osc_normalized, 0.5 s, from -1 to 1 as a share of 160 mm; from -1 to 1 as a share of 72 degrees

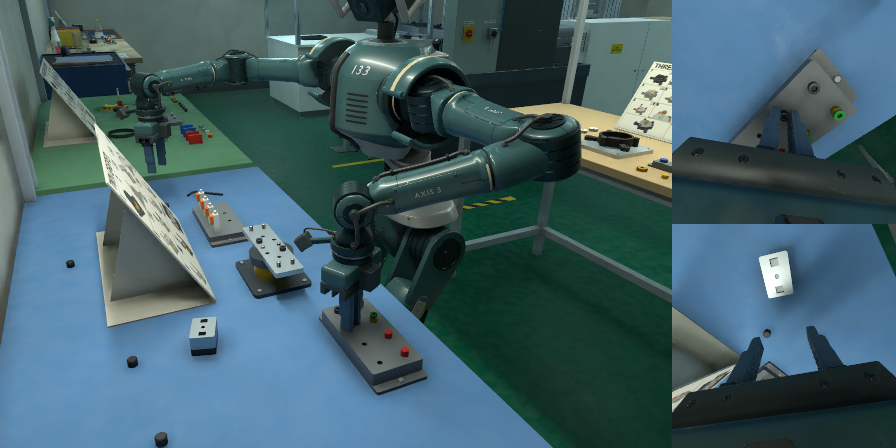R 523 -338 107, 1 1 -100, -50 -87 -1, 58. L 325 437 41, 1 0 -100, -86 -51 0, 12. Base. Camera 660 1094 556, -38 -82 -42, -91 42 1

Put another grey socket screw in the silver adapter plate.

[0.000, 0.000, 0.000, 0.000, 0.000, 0.000, -0.06, 0.002, -0.002, 0.111, 0.000, 0.001, 0.007, 1.00, 0.000, 0.000, 0.000]
